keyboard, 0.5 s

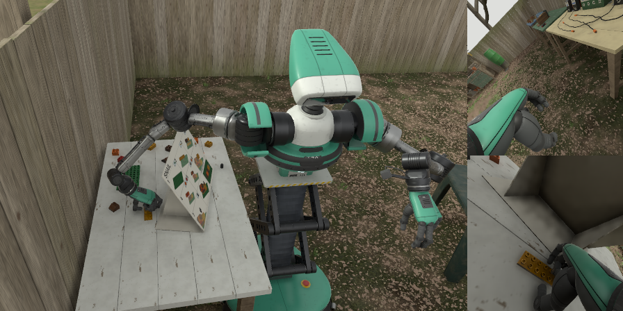R -302 1004 1071, 0 100 -1, 98 0 22, 27, tips 16 18 106, 16 76 107, 6 44 74, -10 40 66, -21 39 60. L 566 736 724, 0 100 0, -18 0 98, 53, tips 15 -13 124, 24 -81 126, 6 -81 125, -10 -40 66, -21 -39 60. Base. Camera 1001, 3 55 83, 100 -5 0

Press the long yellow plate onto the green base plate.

R> x10 thumb 1 1 0 index 1 -6 -1 L> x1
